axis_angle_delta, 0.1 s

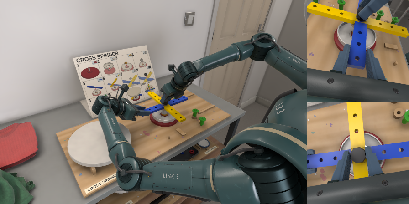R 569 29 119, 51 2 -86, 4 -100 0, 29. L 574 143 94, -4 -90 -44, -100 4 1, 30. Base. Camera 2 531 588, 67 -51 -54, -59 -81 3

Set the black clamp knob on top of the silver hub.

right position: -0.1 0.0 0.0; rotation: -0.08 0.30 -0.95 1.5; gripper: 4.3
left position: 0.0 0.0 0.0; rotation: 0.02 0.26 0.97 0.2; gripper: 2.6
base: 0.0 0.0 0.0
